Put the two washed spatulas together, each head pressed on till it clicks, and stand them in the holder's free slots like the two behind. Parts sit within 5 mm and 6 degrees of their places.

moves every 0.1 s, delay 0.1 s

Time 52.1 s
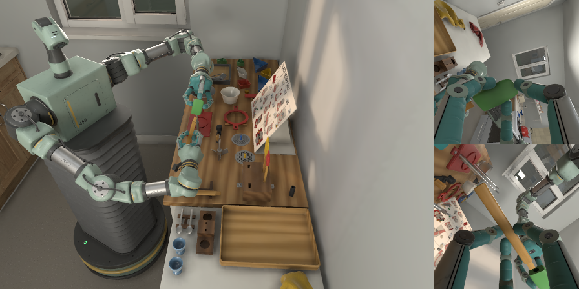C542 R480682470500491600473404491016t500486645i518510647m488505644e409689410 L488643471497509400524403490035t500522646i523486646m477486646e465640595

hold
L498498499
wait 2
R498498501
R498496501499500500500
R498495501499499500500
R498493500498499500500
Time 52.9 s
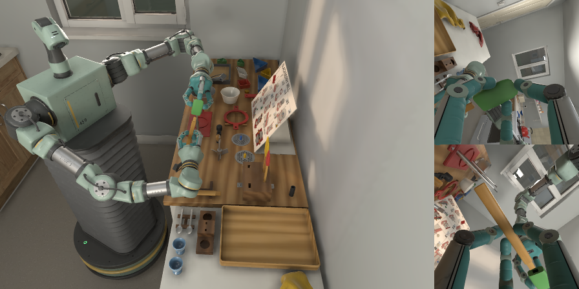C542 R480682471500489599472405490016t500486645i518510647m488505644e409689411 L488643470497509400524403490035t500522646i524486646m476486646e465640595

R498493500
R499492500499499500500
R499492500
R499491500
R499490499
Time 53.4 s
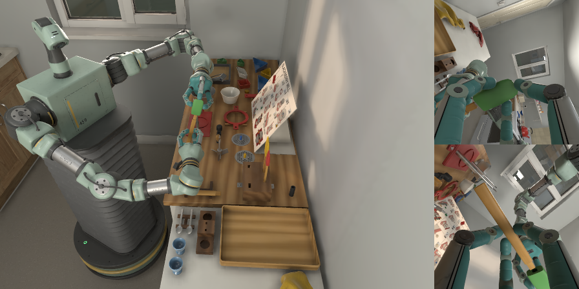C542 R480680471499491600472404491016t500486645i518510647m488505644e410687411 L488643470497509400524403490035t500522646i524486646m476486646e465640595

R499489499
R500490499
R499491499t500504499m504503499
hold
hold
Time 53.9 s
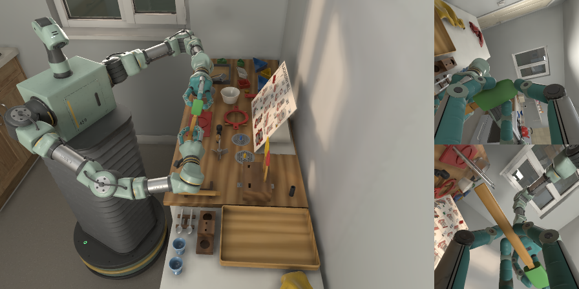C542 R481677470499491600472404491016t500485645i518509647m488505644e411685411 L488643470497509400524403490035t500522646i524486646m476487646e465640595

Li490502496
R498497500
Rt500504498i490495495
Li490502497
R498497500t500506497i486494494m506501498
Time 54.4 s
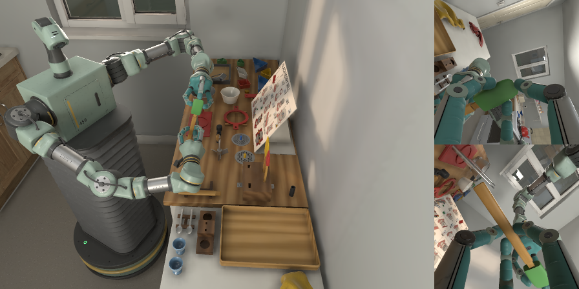C542 R481676470499491600472404491016t500486645i518509647m488506644e411685411 L488643470497509400524403491035t500522646i523487646m476487646e465640595

R498495500500499500500t500509495i483491491m510499495
R499492499t500510495i481490490m511498495
R499489499500498500500i480490489m511498495
R500487499500498501500t500509495i476490487m511499495
R500485499500497501500i477493488m509501496
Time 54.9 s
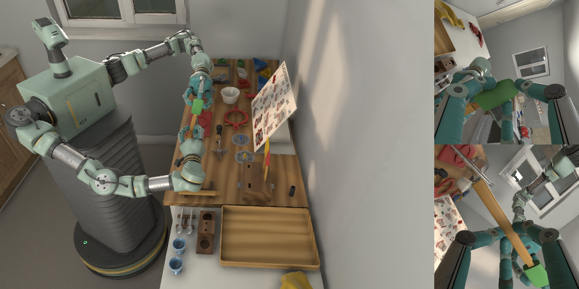C542 R482675470497492600472404491011t500489644i520507647m492502642e412683412 L488643470497509400523403491035t500523646i523487646m476488646e465640595

R500484499t500508496i478495489m507503498
R500486499500498500500t500506497i480494490m506499496
R499489499500498500500m505500497
hold
Ri480493491
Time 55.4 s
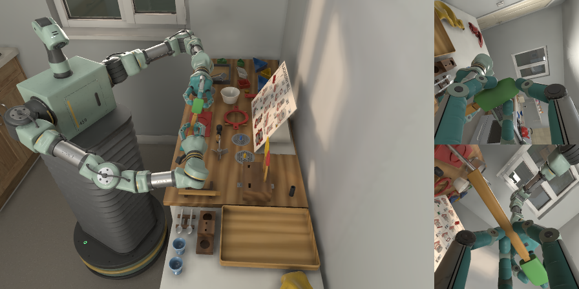C542 R483671470494492599473404491010t500489644i520507647m493500641e415678413 L488642470497509400523403491035t500524647i524489646m477489646e465640595

Rt500507496i479493490m506500497
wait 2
R498497501502501500500t500508496i478492489m507500496
R498496502504501500500t500509496i477492488m508499496
R499495503506502499500m509499496
R499494503507502499500
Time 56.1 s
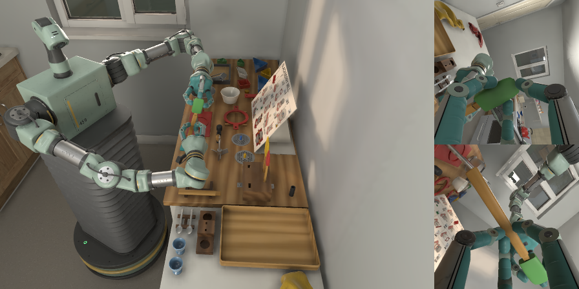C542 R483670470494490599473404489010t500489643i520506647m493500641e415677414 L488642470497509400523403491034t500524647i524489646m477489646e465640595

R499493502
R499492501t500507496i479493490m506501497
R498494500t500506497i481494491m504502498 Lt500496498i491501497m508501497
Rt500504498i483495493m503503499
Ri484496493m502503499
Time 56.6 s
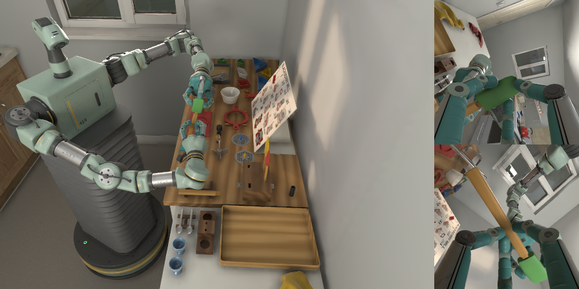C542 R484669471496485599472405484010t500489644i520507647m493500641e415679415 L488643470497509400523403491032t500521646i524490646m476490646e465640595

hold
Rt500504499 Lm509501497
R497499500500500500500t500493504i507504505m492506506 Lt500499500
R497499500 Lt500498500i490502497m510502497
R497499497t500493503 Lt500497499i489503496m511503496
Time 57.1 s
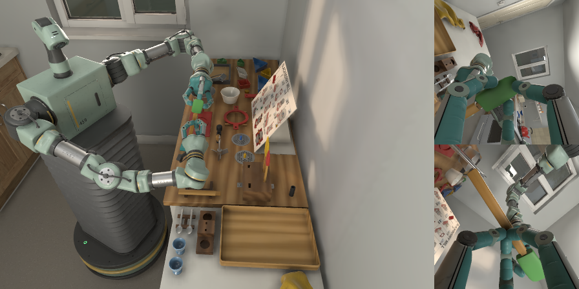C542 R484668471496484599472405484002t500490644i508504642m493504642e415679415 L488643470497509400524403490030t500518644i524490646m476490646e465640595

R497500494 Lm512503496
R497501488i501501500
R498501486 L498497500500499499500
R497500489
hold
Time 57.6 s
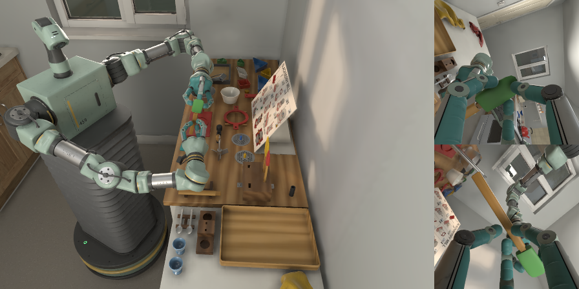C542 R484669468496484599472405484017t500484647i514508646m486508647e415678414 L488643470497509400523403490028t500515643i524490646m477490646e465640595

hold
hold
R497498499t500495500i504502501m496502500
R497498498t500489500i509505501m490505500
R497499496i509505500
R496499495 L498497500500499499500
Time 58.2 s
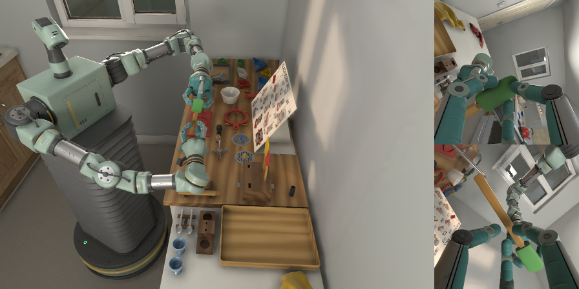C542 R484669466496484599472405484024t500479647i517510647m483510647e416677414 L488643470498509400523403491028t500515643i524490646m477490646e465640595

R495499492 L498496500499496499500
R494499490i501501500 L498494500499492498500
R493499488 L499491499498488496500
R491498487 L500489497497483494500
R488498486 L502488495496480493500
